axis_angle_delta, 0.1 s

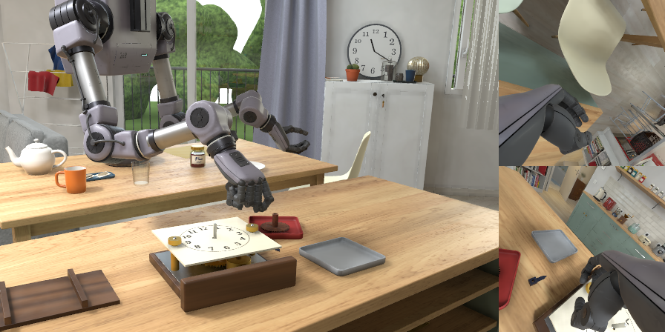R 580 -398 953, 0 -1 -100, 95 -30 0, 13, tips 16 27 108, 23 66 109, 5 44 74, -11 40 66, -27 38 60. L 558 308 999, 84 55 4, -3 -2 100, 17, tips 15 -31 124, 22 -62 125, 5 -63 125, -12 -63 121, -32 -64 109. Base. Camera 891 -1374 1301, -29 93 -23, 95 31 2

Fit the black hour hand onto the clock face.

right position: 1.6 2.9 -1.2; rotation: 0.02 0.02 1.00 18.0; gripper: 1.5; thumb: 0.0 -0.1 0.1; index: 0.0 0.1 0.1; middle: 0.0 -0.1 0.0; ring: 0.0 0.0 0.1; little: 0.0 -0.1 0.0
left position: 0.0 0.0 0.0; gripper: 1.6; thumb: 0.0 0.0 0.0; index: 0.0 0.0 0.0; middle: 0.0 -0.1 0.0; ring: 0.0 0.0 0.0; little: 0.0 0.1 -0.1
